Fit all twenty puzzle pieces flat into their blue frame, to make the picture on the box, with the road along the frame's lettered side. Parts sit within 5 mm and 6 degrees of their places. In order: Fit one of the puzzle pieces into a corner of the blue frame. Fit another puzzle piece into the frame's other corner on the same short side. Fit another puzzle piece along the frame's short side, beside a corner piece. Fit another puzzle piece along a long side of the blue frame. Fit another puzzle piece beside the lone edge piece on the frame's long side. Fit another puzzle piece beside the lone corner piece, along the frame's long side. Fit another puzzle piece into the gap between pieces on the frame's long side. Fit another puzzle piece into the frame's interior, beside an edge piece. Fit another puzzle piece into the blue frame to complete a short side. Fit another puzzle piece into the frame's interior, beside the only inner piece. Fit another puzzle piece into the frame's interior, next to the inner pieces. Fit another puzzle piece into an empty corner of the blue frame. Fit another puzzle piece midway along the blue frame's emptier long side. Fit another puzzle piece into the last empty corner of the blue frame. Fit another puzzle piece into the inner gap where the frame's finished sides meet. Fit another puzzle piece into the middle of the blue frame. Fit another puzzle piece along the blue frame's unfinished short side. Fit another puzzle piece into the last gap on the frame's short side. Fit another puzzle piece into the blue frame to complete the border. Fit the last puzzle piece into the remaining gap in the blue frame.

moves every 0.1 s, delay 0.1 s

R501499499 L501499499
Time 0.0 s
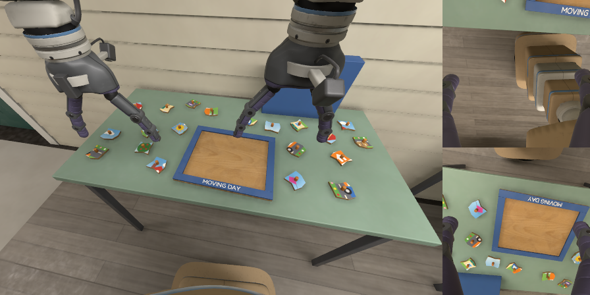C548 R527552305500600500400500508126t500426646i500574647e571478268 L450558312500600500600500492126t500575646i500426647e407481276 E505548

R501496499e499501504 L501496498e500501504
R501490498e500498508 L501490498e498499508
R500482498e501493511 L501482499e498493510
R501475498e499488511 L501475499e499488510
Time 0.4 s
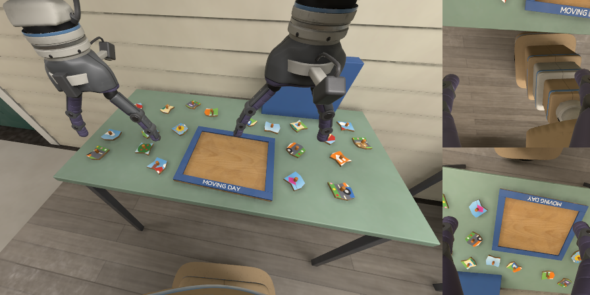C548 R527551306500600500400500508126t500426646i500574647e571480270 L450558312500600500600500492126t500575646i500426647e406483278 E505548

R501471499e496485507 L501470499e500486509
R501474499e496483504 L500473498e501486508
R500477499e497480501 L501476498e501483505
R500478498e498479500 L501477499e502480503
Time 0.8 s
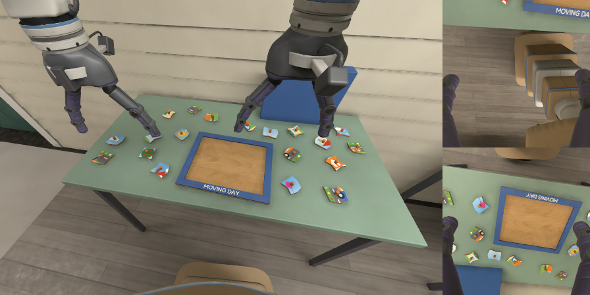C548 R527550307500600500400500508126t500426646i500574647e570483273 L450557313500600500600500492126t500575646i500426647e405487282 E505548

R501476498e498478500 L501476499e503478502
R501478498e499480501 L501478499e502479501
R501482499e500481502 L501482499e501481502
R501490499e501488503 L501489499e500488503
